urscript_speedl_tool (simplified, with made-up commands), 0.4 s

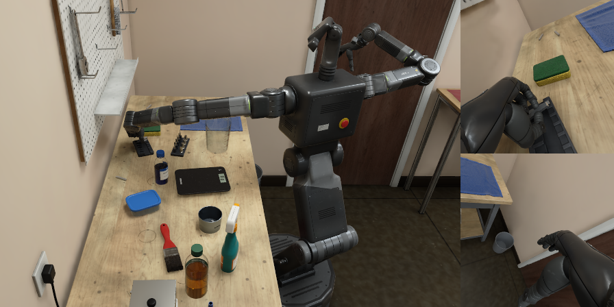R 604 766 1967, 0 100 0, -68 0 74, 96, tips 15 -12 123, 21 106 124, 4 106 125, -13 107 122, -28 104 102. L -355 1060 1641, 17 97 14, 39 7 -92, 0, tips 18 -35 106, 19 -54 107, 7 -45 65, -10 -43 57, -22 -42 52. Base. Camera 1242, 3 56 83, 100 -5 0

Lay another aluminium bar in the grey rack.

right: speedl(in_tool([0.000, 0.000, 0.000, 0.00, 0.00, 0.00]), a=5)
right: rq_move(0)
right: set_thumb([0.000, 0.000, 0.000])
right: set_index([0.000, 0.000, 0.000])
right: set_middle([0.000, 0.000, 0.000])
right: set_ring([0.000, 0.000, 0.000])
right: set_little([0.000, 0.000, 0.000])
left: speedl(in_tool([-0.002, 0.003, 0.009, -0.01, 0.11, 0.04]), a=5)
left: rq_move(255)
left: set_thumb([0.000, 0.000, 0.000])
left: set_index([0.000, 0.000, 0.000])
left: set_middle([0.000, 0.000, 0.000])
left: set_ring([0.000, 0.000, 0.000])
left: set_little([0.000, 0.000, 0.000])
set_base([0.000, 0.000, 0.000])
